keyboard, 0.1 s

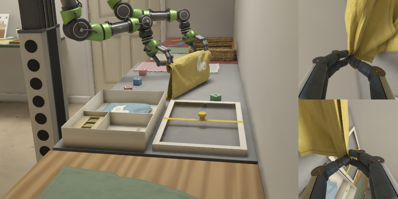R 84 374 1650, 67 55 -49, 45 -83 -32, 0, tips 0 -5 141, 12 8 145, -12 8 145. L 304 373 1953, 67 55 -49, -45 83 32, 0, tips 0 6 141, 12 -7 144, -12 -7 144. Base. Camera 560, -1 32 95, 100 3 0

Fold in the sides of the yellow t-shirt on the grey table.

R> d4 f5 s2 L> d4 f4 s3
